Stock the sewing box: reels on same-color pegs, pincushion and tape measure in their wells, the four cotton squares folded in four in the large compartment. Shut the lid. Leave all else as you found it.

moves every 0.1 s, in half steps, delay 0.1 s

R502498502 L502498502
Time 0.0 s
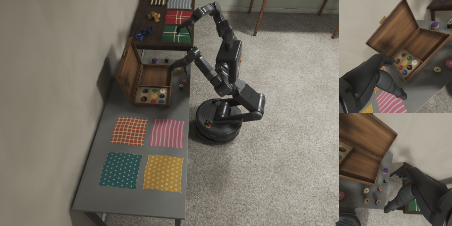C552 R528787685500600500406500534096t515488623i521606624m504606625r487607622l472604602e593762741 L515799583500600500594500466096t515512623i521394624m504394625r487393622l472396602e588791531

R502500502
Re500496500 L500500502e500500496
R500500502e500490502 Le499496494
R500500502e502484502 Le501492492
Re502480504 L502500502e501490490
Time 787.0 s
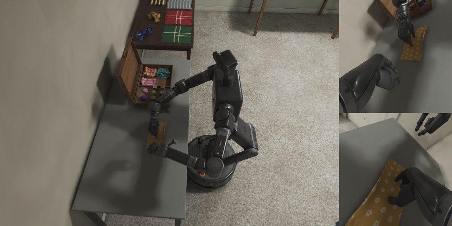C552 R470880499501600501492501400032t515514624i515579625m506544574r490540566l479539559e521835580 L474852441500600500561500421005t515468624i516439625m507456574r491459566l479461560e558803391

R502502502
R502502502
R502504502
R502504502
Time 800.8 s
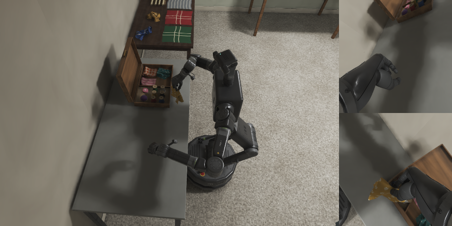C552 R510833569500600501406501465000t515536625i517550625m506545563r490543556l478542551e550822645 L474852441500600500561500421005t515468624i516439625m507456574r491459566l479461560e558803391

R497498506500502500500
R491496513
R484492524500504498500
R479490534500508498500
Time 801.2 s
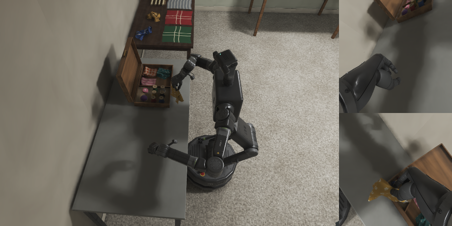C552 R509832570501600501406501466000t515536625i517550625m506545563r490543556l478542551e551821646 L474852441500600500561500421005t515468624i516439625m507456574r491459566l479461560e558803391

R472488543500510498500
R468486547500510496500
R469486551502510496500
R473488553502512498500
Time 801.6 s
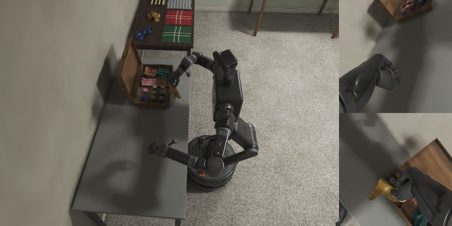C552 R503830580504600501404504473000t515536625i517550625m506545563r490543556l478542551e555818649 L474852441500600500561500421005t515468624i516439625m507456574r491459566l479461560e558803391

R479490556502512498500
R489494557500512498500
R498498558500514500500
R502500560500514500500
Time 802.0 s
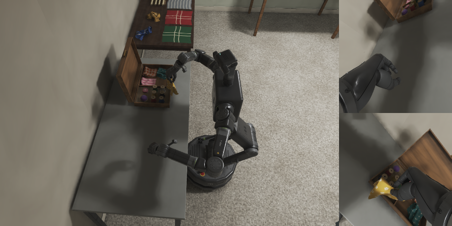C552 R500829591505600501402505482000t515536625i517550625m506545563r490543556l478542551e562815653 L474852441500600500561500421005t515468624i516439625m507456574r491459566l479461560e558803391

R504500560500514500500
R504502560500514500500
R506502558500514500500
R506502560500514500500
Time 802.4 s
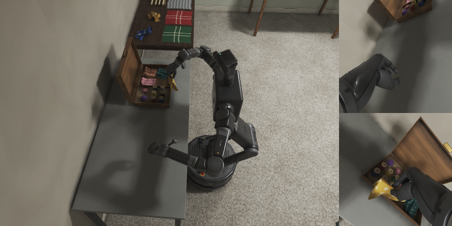C552 R500829602505600500401505490000t515536625i517550625m506545563r490543556l478542551e573810658 L474852441500600500561500421005t515468624i516439625m507456574r491459566l479461560e558803391

R508502560500514500500
R509506557502512500500
R515512555500512502500
R523516552500512502500
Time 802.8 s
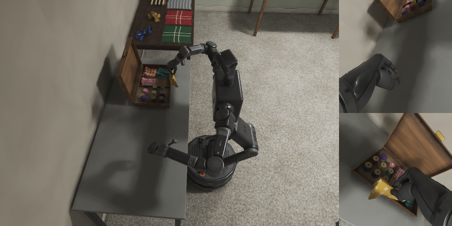C552 R502830614505600500400505499000t515536625i517550625m506545563r490543556l478542551e586801662 L474852441500600500561500421005t515468624i516439625m507456574r491459566l479461560e558803391

R529518551500512502500
R531520549500510500500e572400493
R531522547500510500500
R530524545500510502500
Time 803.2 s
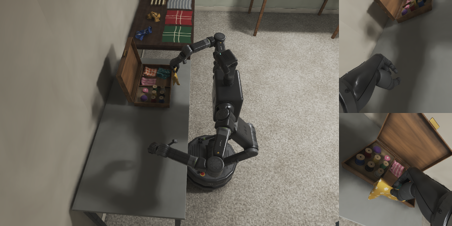C552 R508835624504600500400504507000t515536625i517550625m506545563r490543556l478542551e601781661 L475852441500600500561500421005t515468624i516439625m507456574r491459566l479461560e558803391

R530528545500510502500
R528530542500508502500
R521534530
R511538515500502500500
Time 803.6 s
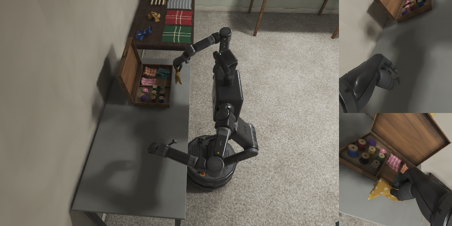C552 R514841633503600500401503514000t515536625i517550625m506545563r490543556l478542551e609771657 L475852441500600500561500421005t515468624i516439625m507456574r491459566l479461560e558803391

R504532504
R500520500
R500508500
R500502500
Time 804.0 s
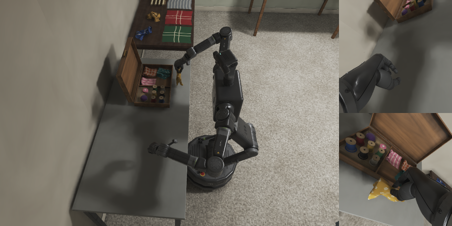C552 R515846634503600500401503514000t515536625i517550625m506545563r490543556l478542551e608771657 L474852441500600500561500421005t515468624i516439625m507456574r491459566l479461560e558803391

hold
hold
hold
hold
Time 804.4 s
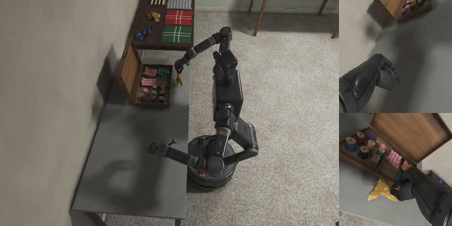C552 R516846634503600500401503514000t515536625i517550625m506545563r490543556l478542551e608771657 L474852441500600500561500421005t515468624i516439625m507456574r491459566l479461560e558803391

R498500498
hold
hold
R498498500
